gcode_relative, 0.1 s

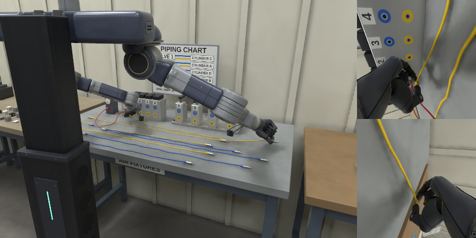R 440 -680 885, -13 -75 -65, 99 -17 0, 2, tips 17 34 106, 19 58 107, 6 44 64, -10 43 56, -22 42 51. L 616 109 886, 27 71 -65, -93 36 0, 2, tips 17 -34 106, 19 -58 107, 6 -44 64, -10 -42 57, -22 -41 52. Base. Camera -701 -522 1366, 92 23 -33, 24 -97 0

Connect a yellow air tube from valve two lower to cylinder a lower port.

T1 G91 G1 X-6.1 Y1.3 Z3.0 A0.0 B0.0 C0.0 S0.0
T2 G91 G1 X-7.3 Y1.5 Z3.2 A0.0 B0.0 C0.0 S0.0
